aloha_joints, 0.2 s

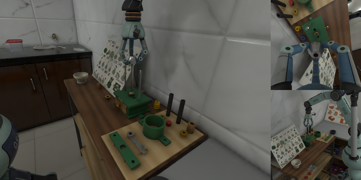R joints 0 22 92 0 57 -125, 511 -3 240, 2 -1 -100, -57 82 -1, 41, tips 0 -28 146, 25 14 146, -24 14 146. Torso joints 271. Base. Camera 196 -485 394, 51 73 -45, 83 -55 4
[0.003, 0.381, 1.601, -0.006, 0.999, -2.180, 0.29, 0.000, -0.028, 0.146, 0.025, 0.014, 0.146, -0.024, 0.014, 0.146, 0.271, 0.000, 0.000, 0.000]

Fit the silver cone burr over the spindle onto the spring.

[0.003, 0.385, 1.605, -0.006, 0.991, -2.180, 0.18, 0.000, -0.011, 0.140, 0.004, 0.002, 0.135, -0.004, 0.002, 0.136, 0.271, 0.000, 0.000, 0.000]
